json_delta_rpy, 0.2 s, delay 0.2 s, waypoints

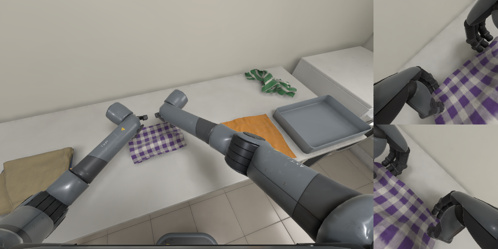R 658 86 848, -14 -7 -99, 89 42 -16, 29, tips 17 24 124, 26 70 125, 6 69 124, -15 69 121. L 599 256 847, -17 -3 -98, -95 -26 17, 29, tips 17 -24 124, 26 -69 124, 6 -69 125, -15 -70 121. Base. Head 0 52. Camera 126 0 1504, 62 0 -78, 0 -100 0

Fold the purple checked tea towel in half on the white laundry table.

{"right": {"position": {"x": -0.4, "y": -0.5, "z": 18.5}, "rotation": {"roll": 0.4, "pitch": -0.4, "yaw": 0.0}, "grip": 0.32, "thumb": {"thumb_x": 0.1, "thumb_y": -0.6, "thumb_z": 0.0}, "index": {"index_x": -0.4, "index_y": -0.6, "index_z": 0.0}, "middle": {"middle_x": 0.0, "middle_y": 1.8, "middle_z": 0.0}, "ring": {"ring_x": 0.1, "ring_y": 1.4, "ring_z": 0.0}}, "left": {"position": {"x": 0.2, "y": -0.1, "z": 19.0}, "grip": 0.32, "thumb": {"thumb_x": 0.0, "thumb_y": 0.6, "thumb_z": 0.0}, "index": {"index_x": -0.1, "index_y": -1.7, "index_z": 0.0}, "middle": {"middle_x": 0.0, "middle_y": 0.6, "middle_z": 0.0}, "ring": {"ring_x": -0.1, "ring_y": 0.6, "ring_z": 0.0}}, "head": {"pan": -0.1, "tilt": 0.0}}
